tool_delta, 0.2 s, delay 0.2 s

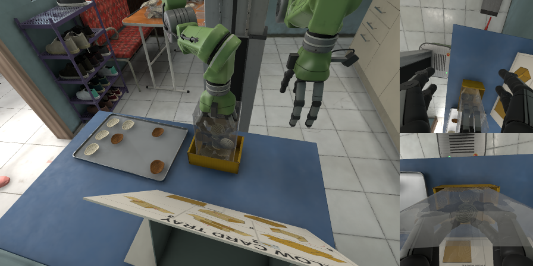R 31 438 417, 0 100 0, 96 0 -26, 17, tips 19 -13 143, 18 20 145, -18 15 144, -18 -20 145. L 234 339 411, 0 100 0, -11 0 -99, 120, tips 19 68 146, 18 -68 147, -18 -68 147, -18 68 146. Base. Camera 555, -4 73 68, 100 5 0

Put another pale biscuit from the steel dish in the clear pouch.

R499500489500500500533t500478503i500515502m500519502r500486502 L500500500500500500501t500500500i500500500m500499500r500499500 B500500500
